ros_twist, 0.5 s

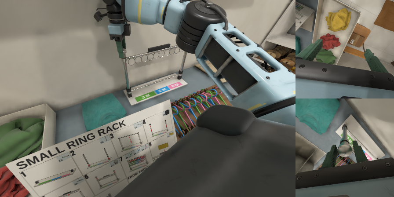R 667 -267 300, 0 1 -100, 74 -67 0, 41. L 314 443 461, 0 0 -100, 0 100 0, 110. Base. Head -37 47. Camera 189 -48 538, 54 -41 -73, -61 -80 0

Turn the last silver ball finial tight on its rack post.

right_twist: {linear: {x: -0.001, y: 0.000, z: -0.001}, angular: {x: -0.02, y: 0.00, z: 2.05}}
right_gripper: {position: 0.041}
left_twist: {linear: {x: 0.000, y: 0.000, z: 0.000}, angular: {x: 0.00, y: 0.00, z: 0.00}}
left_gripper: {position: 0.110}
cmd_vel: {linear: {x: 0.000, y: 0.000}, angular: {z: 0.000}}
head: {pan: 0.00, tilt: 0.00}
